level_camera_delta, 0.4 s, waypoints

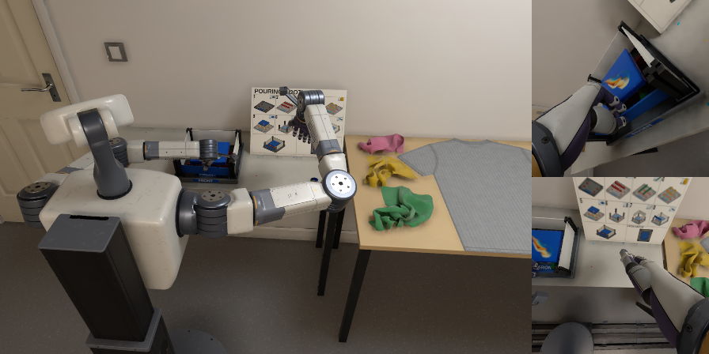R 69 792 1120, -50 84 -20, 38 42 82, 28, tips 55 104 74, 26 141 101, 4 153 102, -18 145 98, -40 123 85. L -255 977 1216, -29 95 10, 1 11 -99, 0, tips 14 -39 124, 24 -51 126, 5 -53 125, -10 -43 56, -22 -41 51. Base. Camera 1846, 0 65 76, 100 1 0

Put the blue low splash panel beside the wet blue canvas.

R500500500i501503497m500499501r500500500 L499509500t504482493i497510496m500508496r500501500l501501500 B500500500
